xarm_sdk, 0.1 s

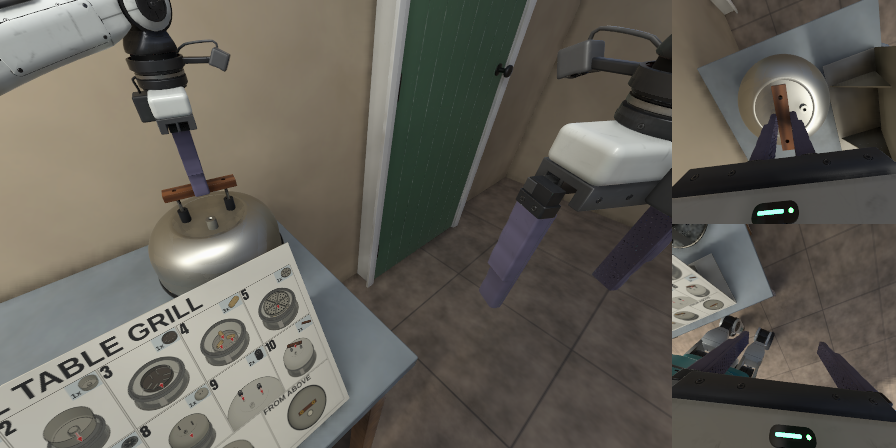R 369 -200 312, 0 0 -100, 26 -97 0, 128. L 569 299 281, 0 0 -100, -83 -55 0, 23. Base. Camera 155 9 551, 77 8 -63, 10 -99 0
right.set_servo_cartesian([369.1, -200.3, 312.4, 179.9, 0.0, 14.9])
right.set_gripper_position(850)
left.set_servo_cartesian([569.4, 298.9, 281.0, 179.9, 0.2, -56.4])
left.set_gripper_position(151)
base.move(0.0, 0.0, 0.0)

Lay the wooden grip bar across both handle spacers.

left.set_servo_cartesian([569.3, 299.4, 274.8, 179.9, 0.1, -56.4])
left.set_gripper_position(66)
base.move(0.0, -0.1, 0.0)
